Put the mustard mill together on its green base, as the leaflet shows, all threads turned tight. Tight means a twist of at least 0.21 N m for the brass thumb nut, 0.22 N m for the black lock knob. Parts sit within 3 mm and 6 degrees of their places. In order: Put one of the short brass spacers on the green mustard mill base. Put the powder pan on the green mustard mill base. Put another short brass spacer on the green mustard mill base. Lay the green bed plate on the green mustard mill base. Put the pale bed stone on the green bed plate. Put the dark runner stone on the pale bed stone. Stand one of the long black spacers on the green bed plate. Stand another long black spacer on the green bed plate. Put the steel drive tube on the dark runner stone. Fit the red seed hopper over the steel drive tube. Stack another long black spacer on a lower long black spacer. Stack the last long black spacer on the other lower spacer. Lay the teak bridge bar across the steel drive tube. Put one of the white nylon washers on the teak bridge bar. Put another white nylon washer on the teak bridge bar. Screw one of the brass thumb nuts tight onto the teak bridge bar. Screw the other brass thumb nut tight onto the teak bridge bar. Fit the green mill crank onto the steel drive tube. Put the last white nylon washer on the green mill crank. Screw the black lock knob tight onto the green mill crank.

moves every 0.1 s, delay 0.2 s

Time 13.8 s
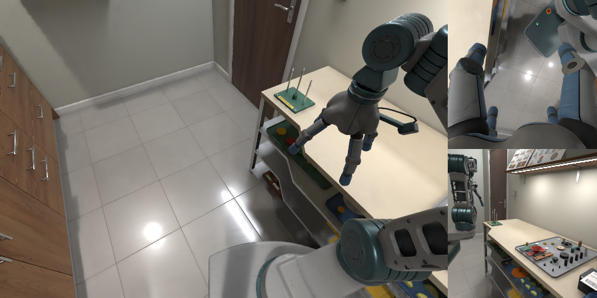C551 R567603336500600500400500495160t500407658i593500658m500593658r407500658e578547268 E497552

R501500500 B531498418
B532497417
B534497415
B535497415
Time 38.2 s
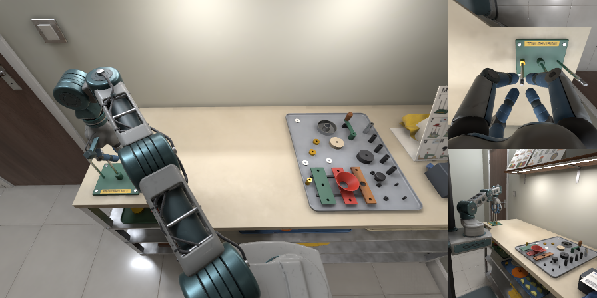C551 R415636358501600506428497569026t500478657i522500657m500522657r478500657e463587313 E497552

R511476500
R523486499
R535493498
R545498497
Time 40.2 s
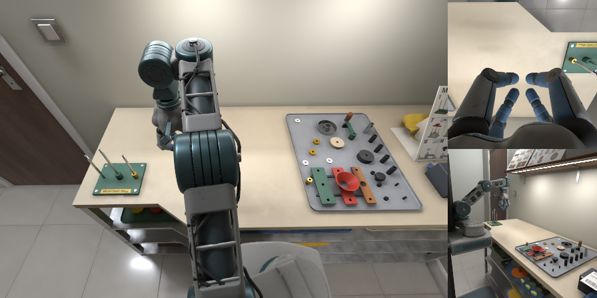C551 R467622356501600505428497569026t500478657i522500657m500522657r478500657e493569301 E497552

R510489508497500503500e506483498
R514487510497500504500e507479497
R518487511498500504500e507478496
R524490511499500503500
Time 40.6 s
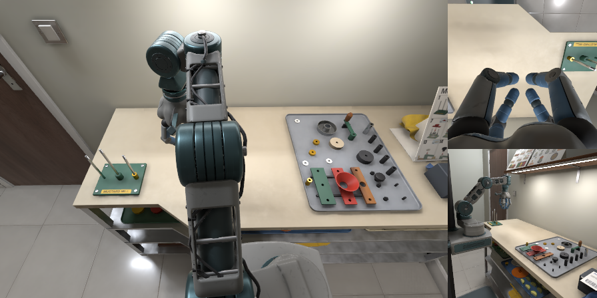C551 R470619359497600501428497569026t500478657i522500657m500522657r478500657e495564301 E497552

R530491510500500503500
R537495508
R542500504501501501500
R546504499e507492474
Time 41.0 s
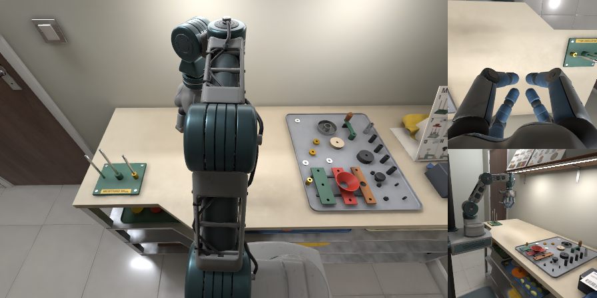C551 R482613363492600499428495569026t500478657i522500657m500522657r478500657e499555301 E497552

R549507493501500499500e496475461
R552509487501500496500
R552511484501500494500
R544510481501500494500
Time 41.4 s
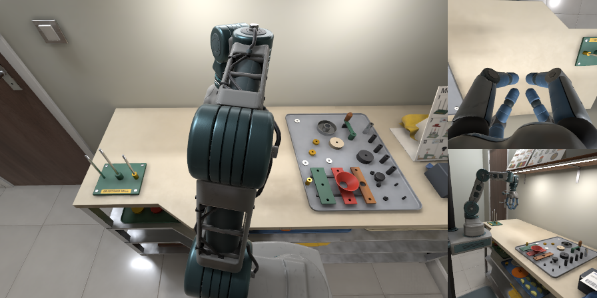C551 R501616363491600500429493570026t500478657i522500657m500522657r478500657e503550294 E497552

R535510482500500495500e497493488
R527509486499500495500
R520507491
R509502492
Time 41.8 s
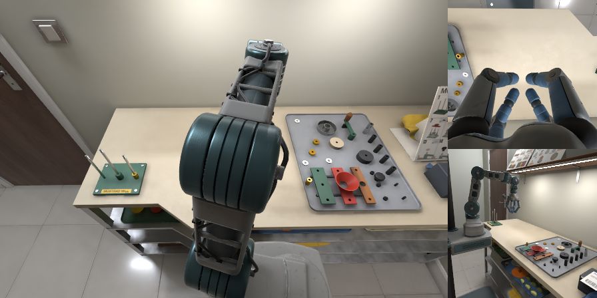C551 R519621355497600501428497570026t500478657i522500657m500522657r478500657e503547286 E497552

Re515500495
R500501501e515500496
Re515501497
Re515500496
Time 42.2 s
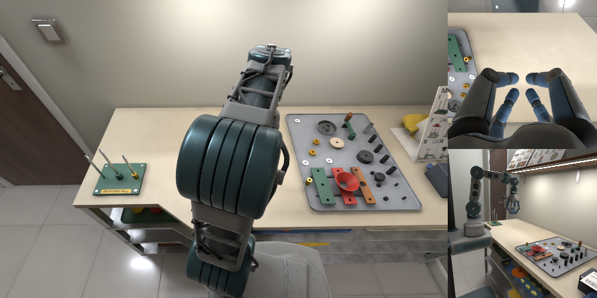C551 R522622353499600500428499570026t500478657i522500657m500522657r478500657e502547284 E497552

hold
hold
R505496503t500494500i506500500m500506500r494500500
R510493507
R518499514r495500500
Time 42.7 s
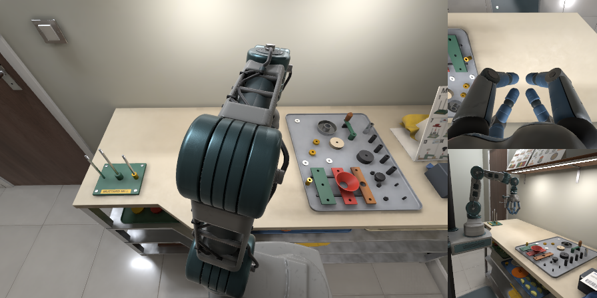C551 R522622353500600500428499570026t500478657i522500657m500522657r478500657e502547284 E497552

R526508519
R533515525
R538518528
R540518530
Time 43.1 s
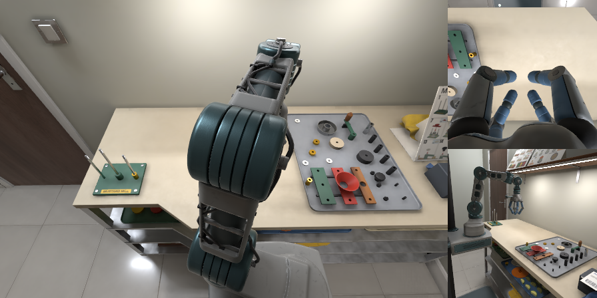C551 R530622358500600500428500570037t500472657i528500657m500528657r472500657e505547292 E497552

R540518530501500499500
R540519530
R540519530
R540519530
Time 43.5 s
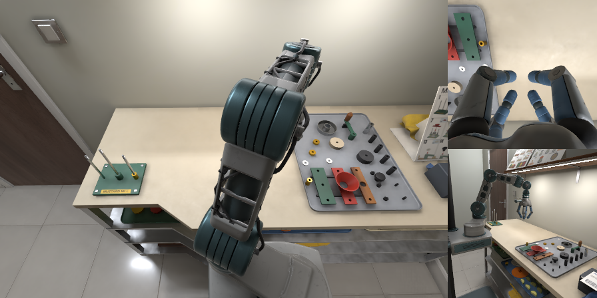C551 R546630371500600500428500569038t500472657i528500657m500528657r472500657e515551308 E497552

R540518530
R540518529e530521533
R540519530
R540519530502500500500
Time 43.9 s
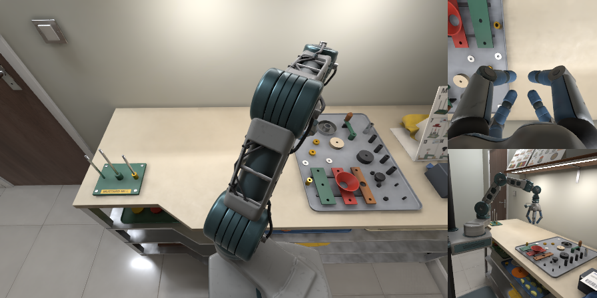C551 R564638384500600500428500569038t500472657i528500657m500528657r472500657e527557324 E497552

R541519530
R540518530
R539518530
R540519530
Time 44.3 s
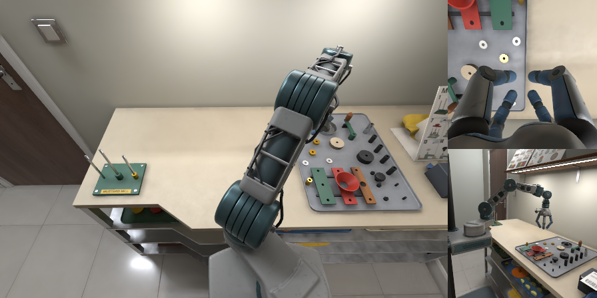C551 R581646397500600500428499569038t500472657i528500657m500528657r472500657e542567338 E497552

R541519530
R540518530
R539518530
R538518530
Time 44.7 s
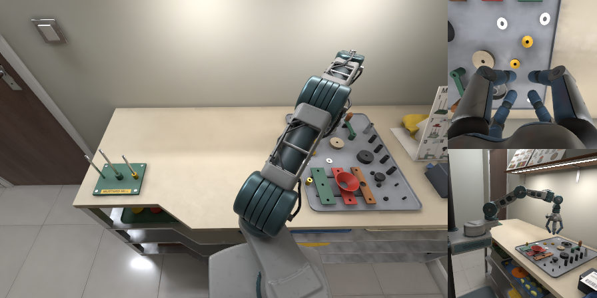C551 R598654410500600500428499569038t500472657i528500657m500528657r472500657e558579351 E497552

R535517527502500500500
R526517520
R516515512
R507509507
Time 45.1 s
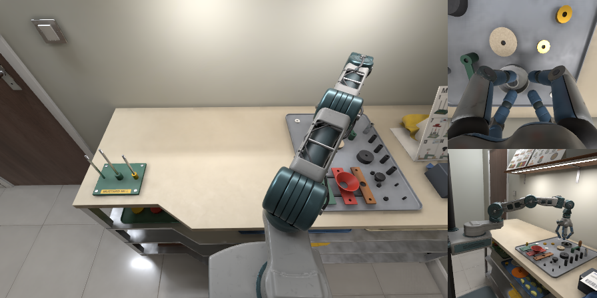C551 R614662422500600501428499569038t500472657i528500657m500528657r472500657e577595360 E497552

hold
hold
hold
hold
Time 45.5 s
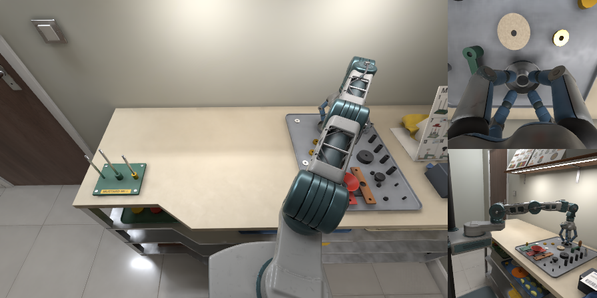C551 R619666425500600501428499569038t500472657i528500657m500528657r472500658e584602361 E497552

R500500500
R500504500
R500511500
R500515500
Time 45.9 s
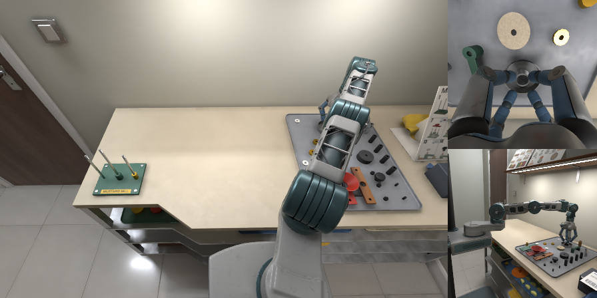C551 R619666425500600502428498569038t500472657i528500657m500528657r472500657e584602361 E497552

R500514500
R499510500
hold
hold
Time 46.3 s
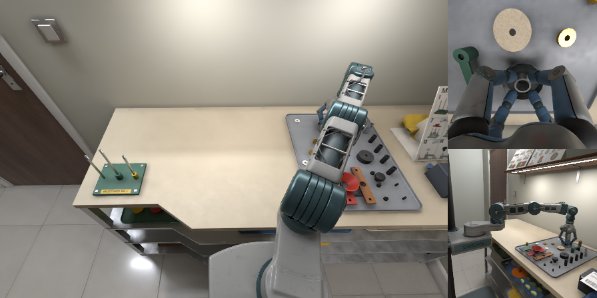C551 R619672425499600502428498569038t500472657i528500657m500528657r472500658e584604361 E497552

hold
Rt500505500i496500500m500496500r505500500
R500500500
Rt500505500m500496500r505500500
Rt500501500i501500500m500501500r501500500
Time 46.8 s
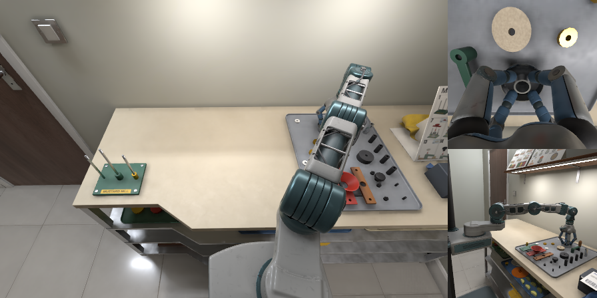C551 R618673425500600502428498569036t500473657i527500657m500528657r473500658e583604361 E497552

Rt500504498i495500498m500495498r506500497
Rt500507496i489500495m500490495r511500494
Rt500506497i490500496m500491496r510500495
hold
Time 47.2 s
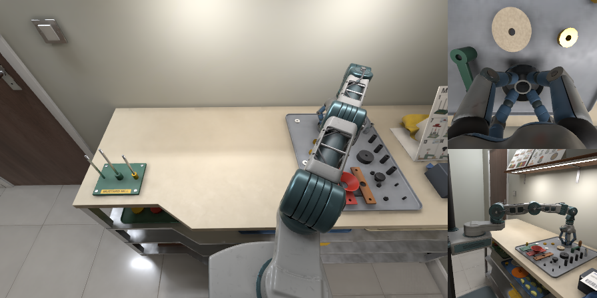C551 R618673425500600502428498569028t500477657i524500657m500524657r477500657e583604361 E497552

Rr508500497
Rm500492497
Ri491500496r509500496
Rt500506498m500491496
Ri490500496r510500496
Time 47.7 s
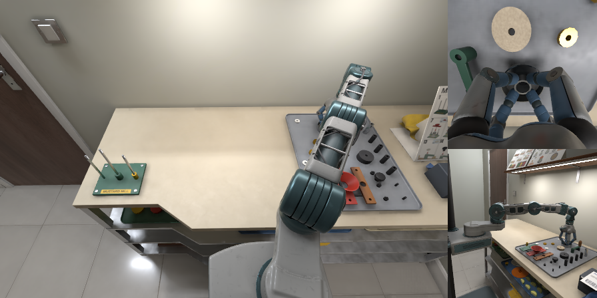C551 R618673425500600502428498569027t500478656i523500656m500523656r478500657e583604361 E497552

R499494499m500490496
R497485497t500506497e492492498
R491477490i489500495r511500495e483473495
R482473480t500507497e472453488
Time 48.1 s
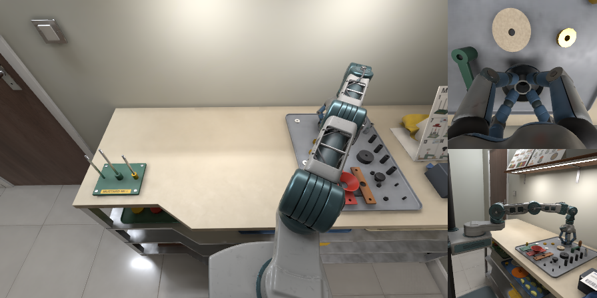C551 R618671425500600502428498569027t500478657i523500656m500523656r478500657e583604361 E497552

R474470471t500508497i488500495m500488495r513500495e463448481
R470469466499499499500r513500494e460452478
R468470465
R469470465i487500494
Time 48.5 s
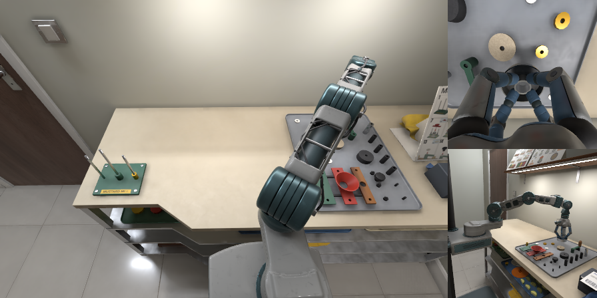C551 R610660416500600503428498569026t500478657i523500656m500523656r478500657e572587356 E497552

R469470464
R469470465499499501500
R468470465
R469470465
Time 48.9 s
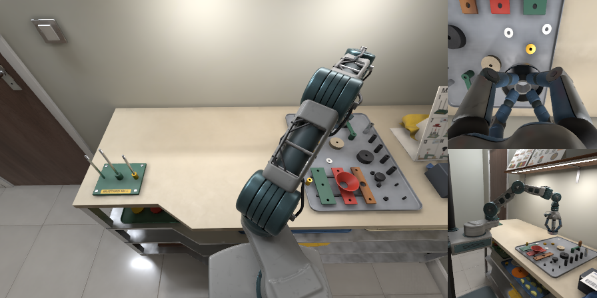C551 R597647401500600503427498569026t500478657i523500656m500523656r478500657e556569344 E497552

R469470465
R469470465498499500500
R469470465
R468470465
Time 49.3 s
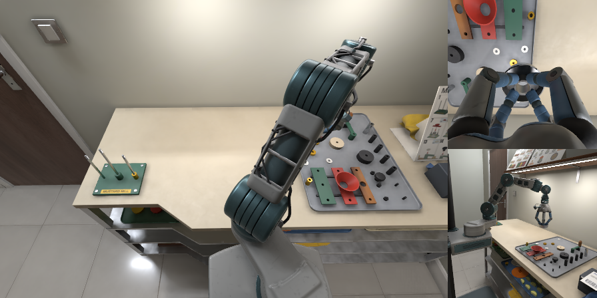C551 R583634385500600503427498568026t500478657i523500656m500523656r478500657e542557329 E497552

R471472468
R475476472
R480484479
R486494485
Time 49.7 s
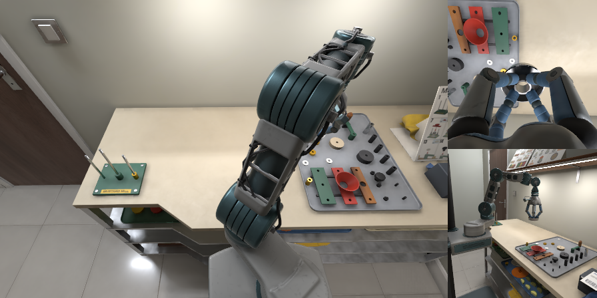C551 R571622371501600503426499568026t500478657i523500656m500523656r478500657e528549315 E497552

R493500492
R498501497
hold
hold
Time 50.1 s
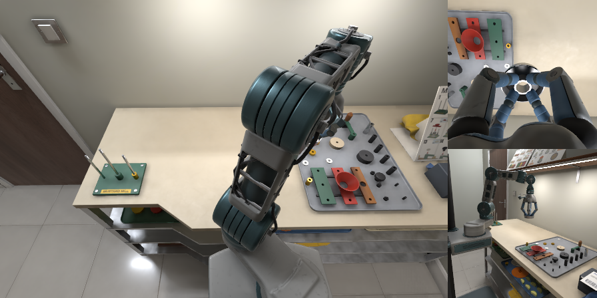C551 R565620365500600502426499568026t500478657i523500656m500523656r478500657e521547307 E497552

hold
B497500500
B489500500
B477500500
B465500500
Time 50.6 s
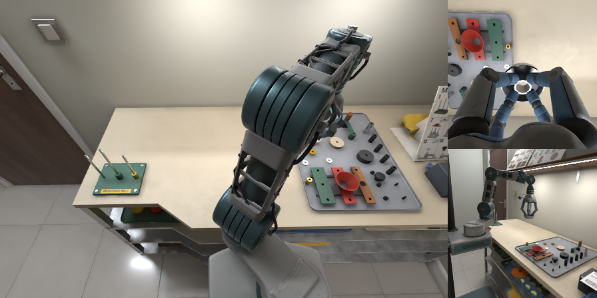C551 R565620365500600501426499568026t500478657i523500656m500523656r478500657e521547308 E497552

B456500499
B448500499
B442500499
B439500499
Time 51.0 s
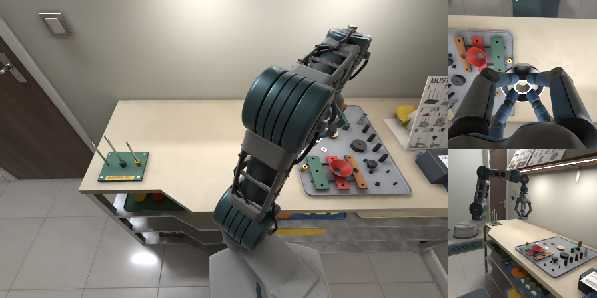C551 R565620365500600501426499568026t500478657i523500656m500523656r478500657e521547310 E497552

B438500498
B440500498
B444500498
B450500499
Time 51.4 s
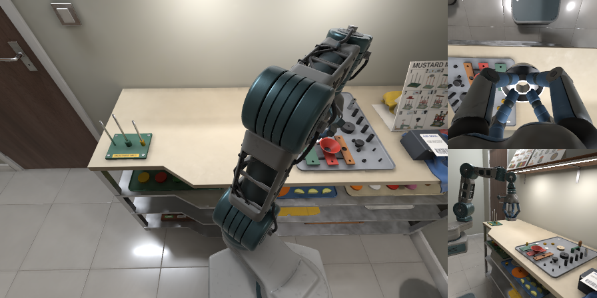C551 R565620365500600501426499568026t500478657i523500656m500523656r478500657e521547311 E497552

B459500499
B469500500
B480500500
hold
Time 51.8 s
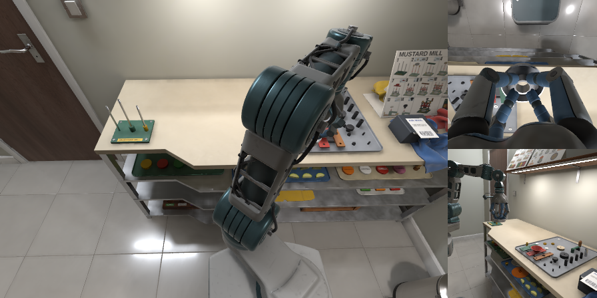C551 R565619365500600502426499568026t500478657i523500656m500523656r478500657e521547310 E497552

B499500507
B501500520
R499499499500499500500 B500500535
B500500547
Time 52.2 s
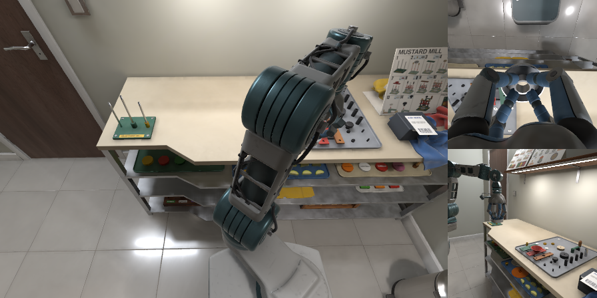C551 R565620365500600501426499568026t500478657i523500656m500523656r478500657e522547307 E497552

R499500500 B500500557
R499500501 B501500564
B500500569
B500500572
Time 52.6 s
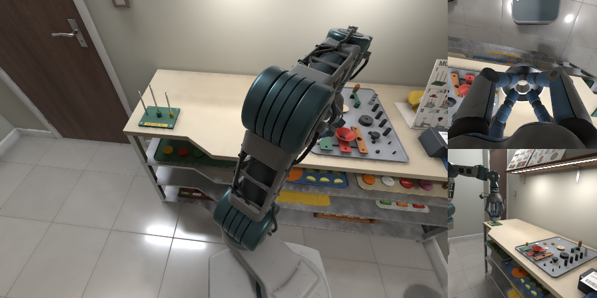C551 R565620365500600501426499567026t500478657i523500656m500523656r478500657e523547308 E497552

B500500572
B500500569
B500500563
B500500555
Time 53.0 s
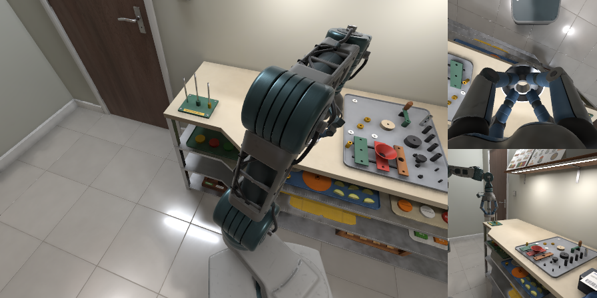C551 R565620365500600501426499567026t500478657i523500656m500523656r478500657e523547308 E497552

B500500544
B500500532
B500500519
R501500499 B501500505
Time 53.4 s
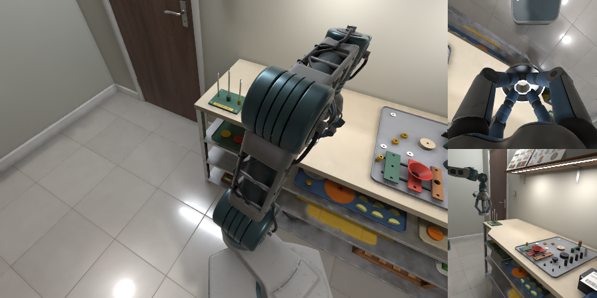C551 R565620365500600501426499567026t500478657i523500656m500523656r478500657e522547308 E497552

R502500499 B508500491
B519500477
B530499463
B540498451
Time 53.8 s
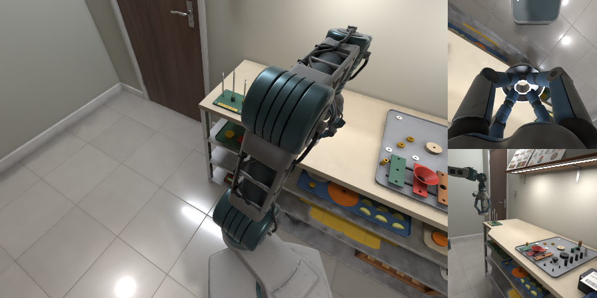C551 R565619365500600502426499567026t500478657i523500656m500523656r478500657e521547307 E497552

R501500501t500507497i487499494m500487494r512499494 B549497443
B555497438
R501500501500501500500 B560496433
B562496429
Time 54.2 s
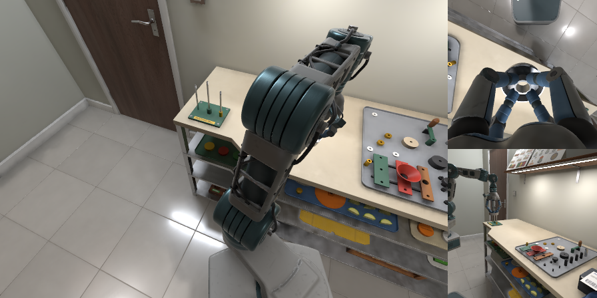C551 R566619365500600502426499567026t500478657i523500656m500523656r478500657e520547304 E497552

B562496429
R501500500 B560496432
B556496436
B550497444
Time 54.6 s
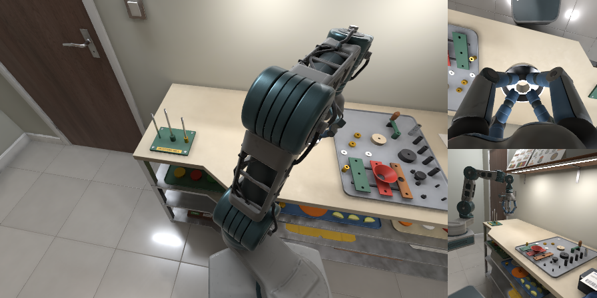C551 R566619365500600502426499568026t500478657i523500656m500523656r478500656e520547303 E497552

B542498455
B532499465
R499499499 B521499477
B509499489
